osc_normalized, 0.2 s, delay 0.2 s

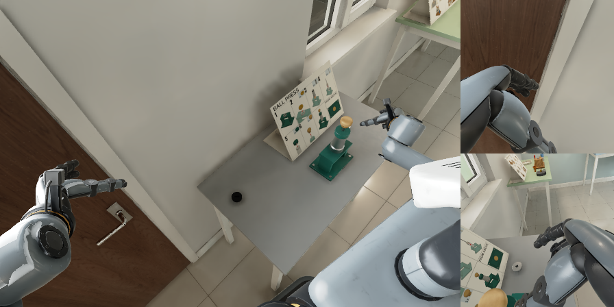R 410 -498 335, 68 3 -73, -9 -99 -12, 57, tips 16 -3 124, 28 95 125, 6 44 75, -13 40 66. L 493 344 682, 41 -62 -66, -81 -59 5, 96, tips 17 13 122, 29 -106 123, 6 -107 125, -18 -107 121. Camera 109 230 1102, 52 -24 -82, -55 -83 -10

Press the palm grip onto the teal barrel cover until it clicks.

[0.000, -0.001, -0.003, 0.000, 0.000, 0.000, -0.19, 0.000, 0.000, 0.000, 0.000, 0.000, 0.000, 0.000, 0.000, 0.000, 0.000, 0.000, 0.000, 0.000, 0.001, 0.000, 0.000, 0.000, 0.000, -1.00, 0.000, 0.000, 0.000, 0.000, 0.000, 0.000, 0.000, 0.000, 0.000, 0.000, 0.000, 0.000]
